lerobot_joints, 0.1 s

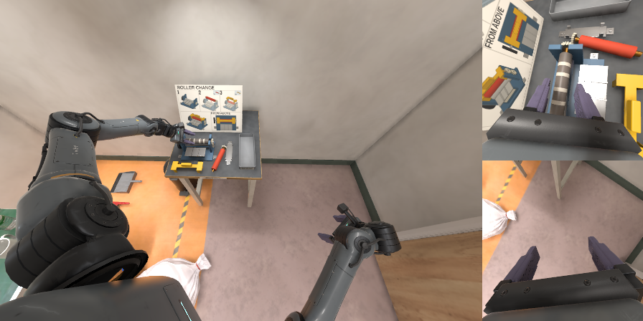R joints 24 -11 -8 82 45 -105 60, 554 -103 157, 6 32 -95, 100 -4 5, 94. L joints 17 84 -64 63 -5 33 -141, 408 706 116, 62 -19 -76, -64 -68 -36, 47. Torso joints 534. Base. Head 48 58. Camera 207 51 854, 36 40 -84, 74 -67 0
{"right_j1.pos": 24.1, "right_j2.pos": -11.4, "right_j3.pos": -7.7, "right_j4.pos": 82.4, "right_j5.pos": 44.6, "right_j6.pos": -105.0, "right_j7.pos": 60.1, "right_grip.pos": 100, "left_j1.pos": 16.7, "left_j2.pos": 84.4, "left_j3.pos": -63.9, "left_j4.pos": 62.8, "left_j5.pos": -4.7, "left_j6.pos": 32.6, "left_j7.pos": -140.7, "left_grip.pos": 50, "t1.pos": 534.2, "forward.pos": 0.0, "left.pos": 0.0, "turn_left.pos": 0.0, "pan.pos": 47.7, "tilt.pos": 57.6}

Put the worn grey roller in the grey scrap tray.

{"right_j1.pos": 24.1, "right_j2.pos": -11.4, "right_j3.pos": -7.7, "right_j4.pos": 82.4, "right_j5.pos": 44.6, "right_j6.pos": -105.0, "right_j7.pos": 60.1, "right_grip.pos": 100, "left_j1.pos": 17.1, "left_j2.pos": 83.7, "left_j3.pos": -63.8, "left_j4.pos": 62.2, "left_j5.pos": -5.3, "left_j6.pos": 32.5, "left_j7.pos": -141.2, "left_grip.pos": 50, "t1.pos": 534.2, "forward.pos": 0.0, "left.pos": -0.1, "turn_left.pos": 0.0, "pan.pos": 47.6, "tilt.pos": 57.6}
